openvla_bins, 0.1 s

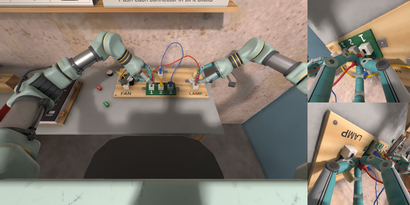R 232 -114 620, -73 40 55, -68 -43 -59, 9, tips 0 -9 145, 13 5 145, -14 6 145. L -21 -111 611, 61 46 65, -80 35 50, 4, tips 0 3 143, 14 -5 146, -13 -4 146. Base. Head 0 54. Camera 513, 0 -58 -82

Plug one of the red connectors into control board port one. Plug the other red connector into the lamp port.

128 130 130 128 128 128 31 128 128 128 128 128 128 128 128 128 128 129 130 128 129 128 34 128 128 128 128 128 128 128 128 128 128 128 128 128 128
